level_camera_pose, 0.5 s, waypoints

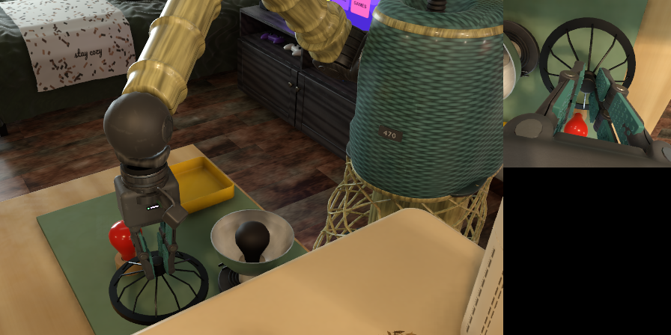R -140 568 622, 1 100 1, -92 1 -40, 18. Camera 731, 1 54 84, 100 -1 0
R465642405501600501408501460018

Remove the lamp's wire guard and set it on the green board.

R465663406501600500408501460000
